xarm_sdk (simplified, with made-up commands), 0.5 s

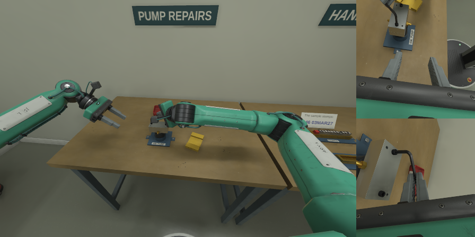R 634 40 965, 71 50 -50, 40 29 87, 4. L 575 213 984, -14 -75 -65, -98 19 -1, 50. Camera 142 -7 1322, 78 -8 -62, -9 -100 0
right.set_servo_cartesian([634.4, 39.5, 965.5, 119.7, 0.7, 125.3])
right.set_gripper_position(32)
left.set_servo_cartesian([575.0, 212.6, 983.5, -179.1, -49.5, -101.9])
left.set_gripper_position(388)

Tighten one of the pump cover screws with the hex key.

right.set_servo_cartesian([616.7, 34.4, 965.3, 120.0, 0.0, 103.7])
right.set_gripper_position(1)
left.set_servo_cartesian([574.9, 212.9, 983.5, -179.1, -49.5, -101.9])
